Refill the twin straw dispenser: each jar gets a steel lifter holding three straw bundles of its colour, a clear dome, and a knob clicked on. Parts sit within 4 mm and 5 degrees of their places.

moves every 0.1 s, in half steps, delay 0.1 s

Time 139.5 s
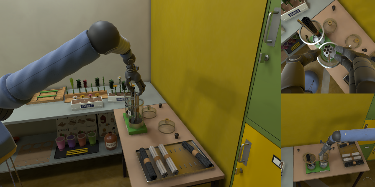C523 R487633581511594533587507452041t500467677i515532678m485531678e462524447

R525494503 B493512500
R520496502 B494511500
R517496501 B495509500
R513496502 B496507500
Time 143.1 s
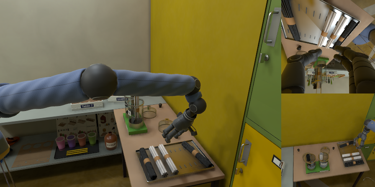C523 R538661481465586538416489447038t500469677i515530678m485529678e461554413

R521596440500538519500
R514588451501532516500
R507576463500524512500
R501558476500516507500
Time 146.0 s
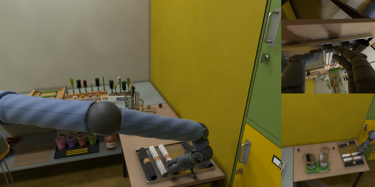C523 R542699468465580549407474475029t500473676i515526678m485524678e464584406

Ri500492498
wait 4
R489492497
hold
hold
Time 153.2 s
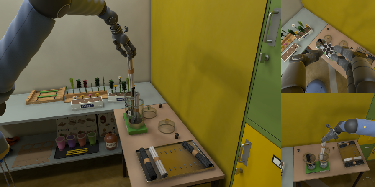C523 R476569574528586543576508435025t500475676i515526678m485519677e426491429

R496496498
hold
hold
R496496498
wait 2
R496496498
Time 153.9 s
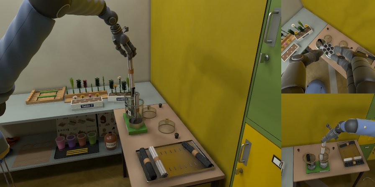C523 R476569573528586543576508435025t500475676i515526678m485519677e426491429

hold
R496494498497498502500e510508508
R497494499495498503500e514512515
R498496501492496503500e516514518
R497496499492496503500
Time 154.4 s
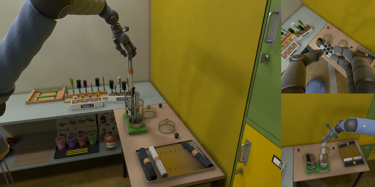C523 R476569573526587541576507436025t500475676i515526678m485519677e427492430

R496500498493496504500e512508516
R496508498495498503500
R497526499
R497542499
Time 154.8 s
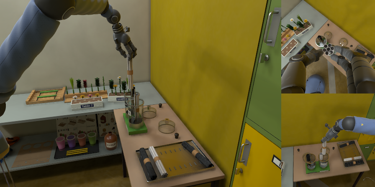C523 R476571573523590538578506437025t500475676i515526678m485519677e429493433

R497562499
R496578498
R496594498
R496602498e544550506
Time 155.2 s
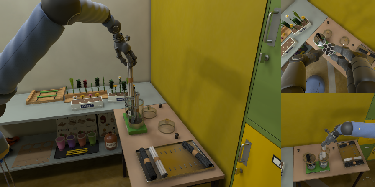C523 R476586573523590538578506437025t500475676i515526678m485519677e433497433

R496606498e545554508
R496604500e541552510
R496604498e539550513
R496604498t500505499i500492498m500499499e529536520
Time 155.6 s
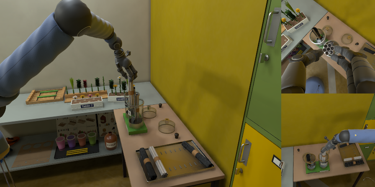C523 R477609574523590537578506437025t500475676i515526678m485519677e440506435

R496602498t500506499i500491498m500498499e525532522
R496596498t500507498i500490497e528538523
R496588498t500508497m500498499e530544519
R497574499t500509497i500489497m500497499e527540516
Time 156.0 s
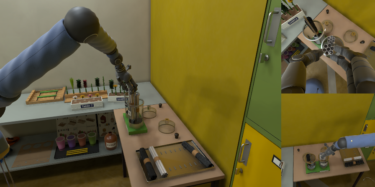C523 R476630574523590537578506437024t500475677i515526678m485518677e446512439

R496554498e520534513
R496536498t500505498i500491497m500501500
R496520498
R497510499t500504499i500493498m500501500
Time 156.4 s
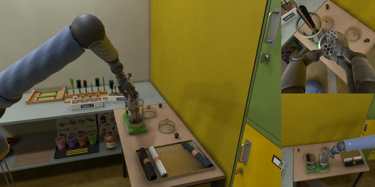C523 R477642574524590538578506437024t500475676i515526678m485517676e449518442

R497502499t500502500i500498500m500499500
Rt500499500i500501500m500499500
Rt500498500i500502500m500502500
R497498499t500497500i500503500m500504500
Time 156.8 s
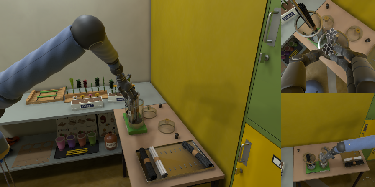C523 R477643574523590538578506437026t500474677i515528678m485517676e450519442

Rt500496500i500504500m500505500
Rt500496500i500504500m500509501
Ri500501500m500509502
Ri500499500
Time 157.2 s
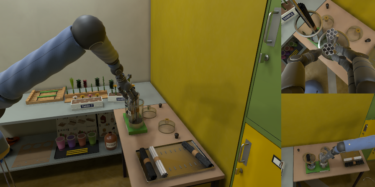C523 R477643574523590538578506437035t500470677i515531678m485524677e450519442

Rt500499500m500504501
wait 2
Rm500501500
R497494499m500501500
Rm500502500
R497492499m500501500
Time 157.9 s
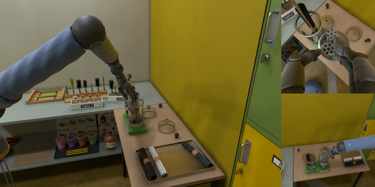C523 R477643574523590538578506437039t500469677i515530678m485529678e450519442

R497490499
R497484499
R496478498
R496472498
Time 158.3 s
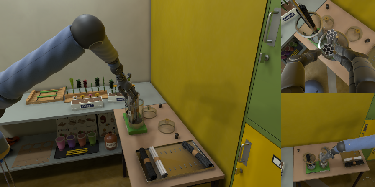C523 R477642574523590538578506437039t500469677i515530678m485530678e449518442

R497468499
R497468499
R497472499
R497482499
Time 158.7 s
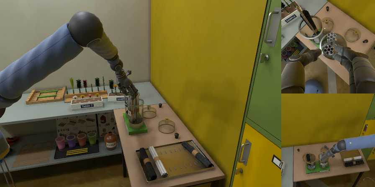C523 R476636574523590538578506437039t500469677i515530678m485530678e448516441

hold
hold
hold
hold
hold
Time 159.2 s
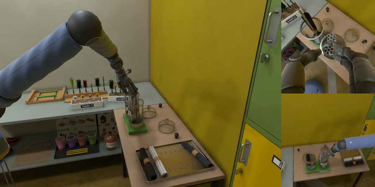C523 R477634574523590538578506437039t500469677i515530678m485530678e447515440

R502492487502504503500
R510490475503510508500i500499500m500499500
R519490458505518516500t500501500
R526494444506526522500
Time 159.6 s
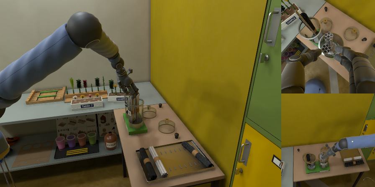C523 R478633570522590538574510434039t500469677i515530678m485530678e448516437

R536502426505536530500
R541508414502542534500
R545518409497546537500e524572433
R545522406494548539500e522568444
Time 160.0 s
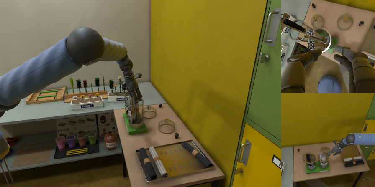C523 R486635554511592537550527418037t500469677i515529678m485529678e452527421

R546528408489550540500
R546528410487550539500
R544530412483550537500
R543530410482550535500
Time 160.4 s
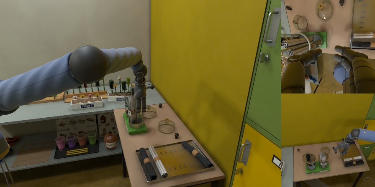C523 R496641535496595530509530405037t500469677i515529678m485529678e455539410

R543532410482550535500
R544536407482552535500
R545538406484552531500
R545540406487554532500e504522491
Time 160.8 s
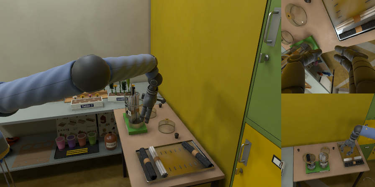C523 R505649517480595523468516407037t500469677i515529678m485529678e457546408

R546542403493554530500e495502484
R544542400498554527500e490496473
R540542405503550524500e488504462
R538544410508546524500e488510458
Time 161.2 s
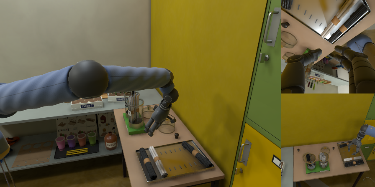C523 R514659497470590530433503426037t500469677i515529678m485529678e456548401

R535548417512542523500e490520457
R531548422515538521500e491528456
R529550425515536521500e492540453
R526550432515534521500e497548462
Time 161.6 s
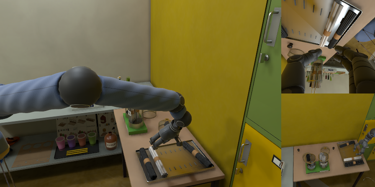C523 R522669480467581548414495449037t500469677i515529678m485529678e452550391

R522554437514530522500e502558468
R520554441513526520500e504566472
R518556446512524519500e506568480
R515554456511520517500e510568489
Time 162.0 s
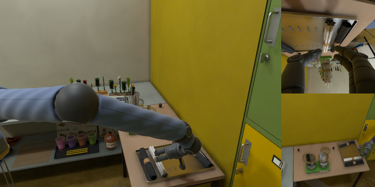C523 R527681468466570562407484467037t500469677i515529678m485529678e451560383

R509544469506514513500
R503532482
R499512491501502502500
hold
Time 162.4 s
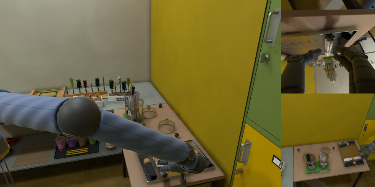C523 R529690462466565568406478473037t500469677i515529678m485529678e452569381

R497496499
hold
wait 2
R500498500
hold
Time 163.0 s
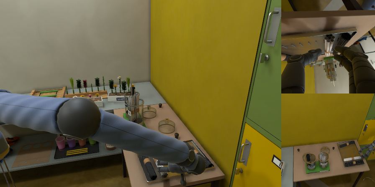C523 R529690462465565568406478473037t500469677i515529678m485529678e452570381

R498496501
hold
hold
R496502498
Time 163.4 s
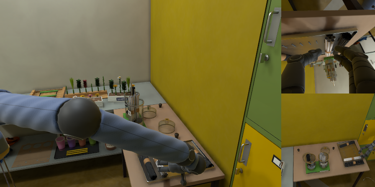C523 R530690462465565568406478473037t500469677i515529678m485529678e452570381

R493510497
R492516498
R492518498
R491520496
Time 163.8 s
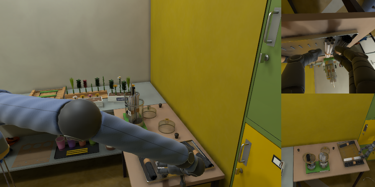C523 R529693462465565568406478473037t500469677i515529678m485529678e452571381

R491522496
R492520498
R493518497
R494510499
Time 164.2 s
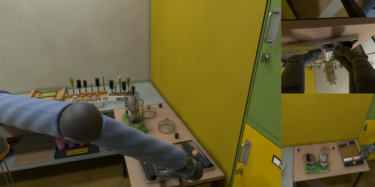C523 R528698461465565568406478473037t500469677i515529678m485529678e453573381

R494506499
hold
R497498499
Rt500505500i500495500m500496500
Rm500490500
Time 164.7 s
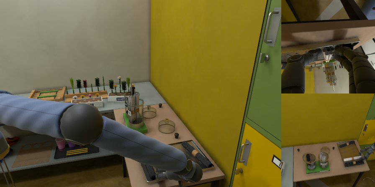C523 R527700461465565568406478473037t500469677i515529678m485529678e453575381

R497496499500502500500t500505500i500495500m500495500
Rt500500499i500499500m500495500
Rt500504499i500497499m500499499
Rt500509497i500494498m500495498
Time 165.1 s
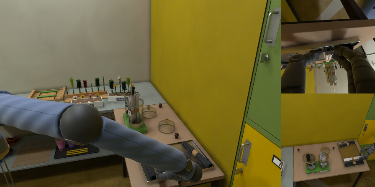C523 R527700461466565568406478474030t500472677i515526679m485524678e453574381

Rt500514496i500490497m500492497
Rt500514495i500489496m500491497
Rt500513496
hold
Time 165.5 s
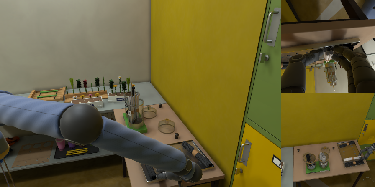C523 R527700461466565568406478474027t500475676i515526678m485522677e453575381

hold
R498486501495500496500
R498474504490500492500
R494456506483498487500
R492442510477498481500e492436510
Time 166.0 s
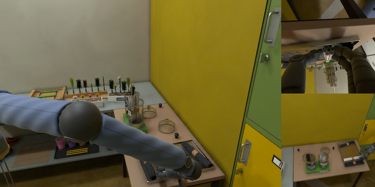C523 R527698461468568566405479475027t500475676i515526678m485522677e452571381

R488426519470494471500e484422505
R487414525468490463500e477400512
R485408528464486457500e475388525
R485410533463484452500e474390535
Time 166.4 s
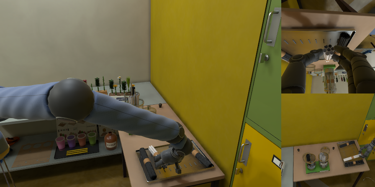C523 R526685465480584551404493474027t500475676i515526678m485522677e448552381

R485414537464478449500
R488422541466474448500
R491432546468468449500
R495438548472464451500
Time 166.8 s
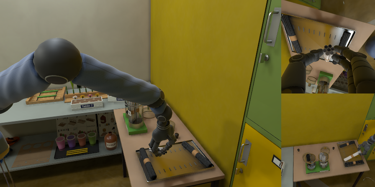C523 R524668472508596526411518459026t500475676i515526678m485522677e441528389

R498444550473462453500
R500448554473458456500
R502450560475456459500
R504450563476452461500
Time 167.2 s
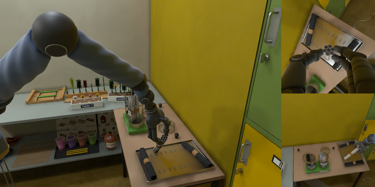C523 R525656482536593512436534431026t500475676i515526678m485522677e437513401

R500444561477450467500i500488497m500495499
R495436560478446476500e480458543
R489422558479440482500e470454528
R481414561481436488500e474474492
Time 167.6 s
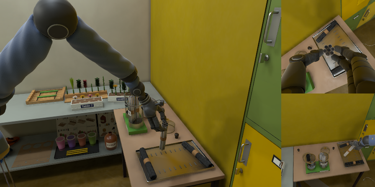C523 R526645496552584513473530408025t500476676i515526678m485521677e434503413

R472406562481432495500e479490466
R468406562480428498500e482492467
R467408565481424500500e492502468
R465412569484424501500e494500483
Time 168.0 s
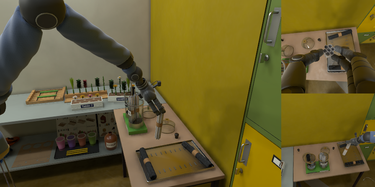C523 R521627509548584525522516404025t500476676i515526678m485521677e427497410

R465416569488426500500e482478513
R465416569490426499500e477466535
R463418570493426500500
R464416572496422500500
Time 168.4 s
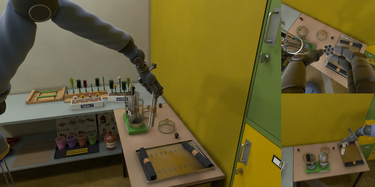C523 R514610524531587537569506428025t500476676i515526678m485521677e422491412

R464418572500420500500
R465420573504422500500
R463420577509422499500
R461418578513422499500
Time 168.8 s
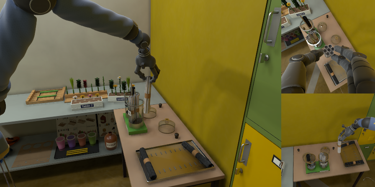C523 R506593540508588547597504476025t500476676i515526678m485521677e420488419

R460422579517424501500i500487496
R462428580521428503500
R464440574521440503500e551542544
R468450567521450503500e545538545
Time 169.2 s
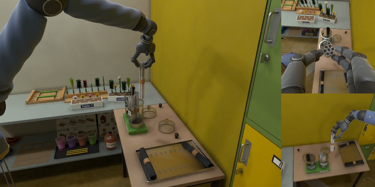C523 R497577557481583553595502530025t500476676i515526678m485521677e425490428

R472462553517464504500e537532541
R478476537512478504500e532528532
R487488520508490505500e523522519
Re519518507
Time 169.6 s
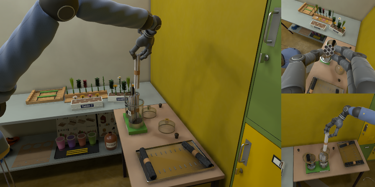C523 R492570569465577554583499555025t500476676i515526678m485521677e430494436

R497496499
hold
hold
hold
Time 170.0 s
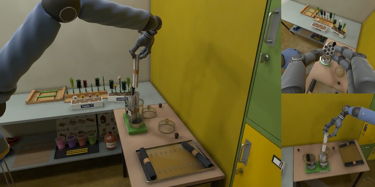C523 R491569570463576554582499557025t500476676i515526678m485521677e431495437

hold
R494498499
hold
hold
hold
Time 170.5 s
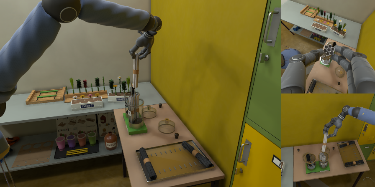C523 R491570570463576554583500556025t500476676i515526678m485521677e431495437

R494494499499506498500
R493494497495514496500
R491494496492520495500
R489494497490524495500
